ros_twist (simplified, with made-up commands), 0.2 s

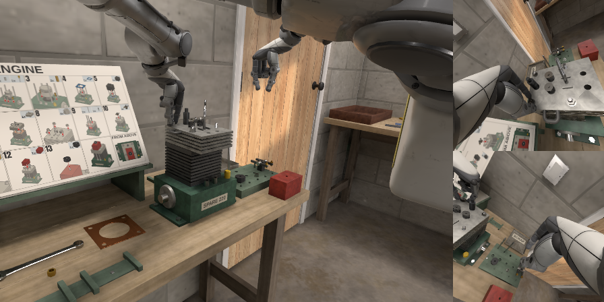R 592 -247 352, 0 1 -100, 100 -1 0, 11, tips 15 31 134, 16 70 135, 7 47 80, -11 44 71. L 696 16 255, 0 0 -100, -48 88 0, 6, tips 16 -36 135, 16 -69 135, 7 -47 80, -11 -44 71. Base. Camera 43 512 422, 64 -71 -29, -73 -68 6

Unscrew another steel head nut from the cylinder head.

right_twist: {linear: {x: 0.000, y: 0.000, z: 0.000}, angular: {x: 0.00, y: 0.00, z: 0.00}}
right_gripper: {position: 0.011}
right_thumb: {thumb_x: 0.000, thumb_y: 0.000, thumb_z: 0.000}
right_index: {index_x: 0.000, index_y: 0.000, index_z: 0.000}
right_middle: {middle_x: 0.000, middle_y: 0.000, middle_z: 0.000}
right_ring: {ring_x: 0.000, ring_y: 0.000, ring_z: 0.000}
left_twist: {linear: {x: 0.004, y: 0.002, z: 0.001}, angular: {x: 0.00, y: 0.00, z: 0.06}}
left_gripper: {position: 0.000}
left_thumb: {thumb_x: 0.001, thumb_y: -0.023, thumb_z: -0.007}
left_index: {index_x: 0.006, index_y: 0.029, index_z: -0.008}
left_middle: {middle_x: 0.002, middle_y: 0.002, middle_z: -0.015}
left_ring: {ring_x: 0.000, ring_y: 0.000, ring_z: -0.014}
cmd_vel: {linear: {x: 0.000, y: 0.000}, angular: {z: 0.00}}
